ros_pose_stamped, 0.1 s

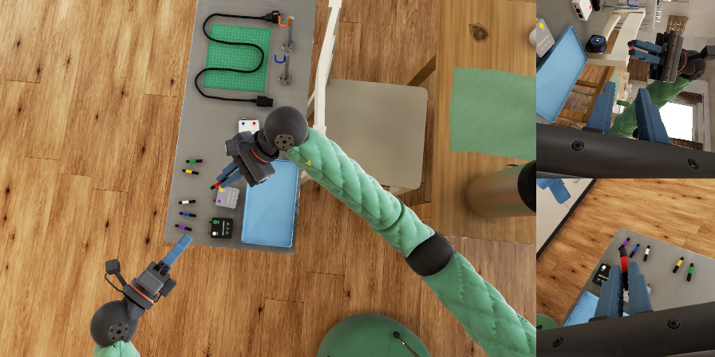R 973 -38 223, 11 76 -64, 99 -14 0, 8. L 917 112 243, 23 -94 -26, -9 -28 95, 24. Camera 816 -46 1028, 12 -9 -99, -63 -78 -1
right_pose: {position: {x: 0.9732, y: -0.0383, z: 0.2226}, orientation: {x: -0.683, y: -0.596, z: -0.320, w: 0.277}}
right_gripper: {position: 0.0075}
left_pose: {position: {x: 0.9170, y: 0.1117, z: 0.2430}, orientation: {x: 0.792, y: 0.031, z: 0.119, w: 0.598}}
left_gripper: {position: 0.0243}

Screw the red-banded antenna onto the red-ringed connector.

right_pose: {position: {x: 0.9733, y: -0.0383, z: 0.2227}, orientation: {x: -0.683, y: -0.596, z: -0.320, w: 0.277}}
right_gripper: {position: 0.0000}
left_pose: {position: {x: 0.9392, y: 0.0995, z: 0.2365}, orientation: {x: 0.777, y: 0.048, z: 0.050, w: 0.626}}
